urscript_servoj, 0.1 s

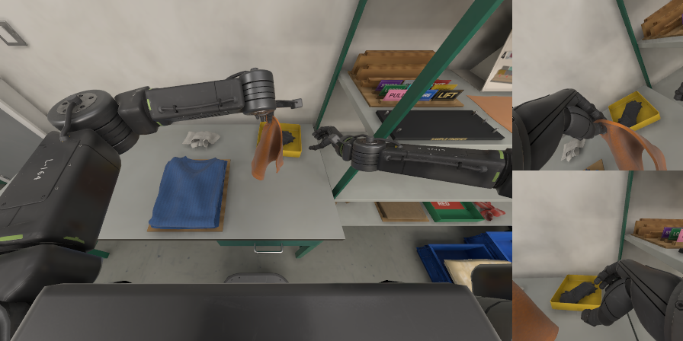R joints 96 65 -120 118 8 -36 139, 559 -205 431, 36 57 -74, 91 -38 15, 45, tips 13 10 104, 18 68 105, 3 68 105, -10 68 102, -23 70 92. L joints 89 19 -86 102 44 -81 90, 562 -44 525, 18 -17 -97, -98 -3 -17, 0, tips 12 -34 105, 19 -44 106, 3 -40 106, -10 -38 102, -24 -40 91. Torso joints 838. Base. Head 0 54. Camera 127 -2 860, 58 0 -82, 0 -100 0
servoj([1.6672, 1.1278, -2.1025, 2.0582, 0.1417, -0.6234, 2.4239]) # right
rq_move(112) # right
set_thumb([0.013, 0.010, 0.104]) # right
set_index([0.018, 0.068, 0.105]) # right
set_middle([0.003, 0.068, 0.105]) # right
set_ring([-0.010, 0.068, 0.102]) # right
set_little([-0.023, 0.070, 0.092]) # right
servoj([1.5543, 0.3290, -1.4935, 1.7843, 0.7604, -1.4159, 1.5645]) # left
rq_move(255) # left
set_thumb([0.012, -0.034, 0.105]) # left
set_index([0.019, -0.044, 0.106]) # left
set_middle([0.003, -0.040, 0.106]) # left
set_ring([-0.010, -0.038, 0.102]) # left
set_little([-0.024, -0.040, 0.091]) # left
set_torso([0.838])
set_base([0.000, 0.000, 0.0000])
set_head([-0.0015, 0.9510])

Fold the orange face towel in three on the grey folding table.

servoj([1.6588, 1.2085, -2.0884, 2.0374, 0.1058, -0.4543, 2.4209]) # right
rq_move(111) # right
set_middle([0.004, 0.069, 0.105]) # right
servoj([1.5541, 0.3297, -1.4935, 1.7834, 0.7605, -1.4149, 1.5635]) # left
set_thumb([0.017, -0.071, 0.084]) # left
set_index([0.016, -0.024, 0.096]) # left
set_middle([0.005, -0.029, 0.099]) # left
set_little([-0.023, -0.040, 0.091]) # left
set_base([0.000, 0.000, -0.0003])
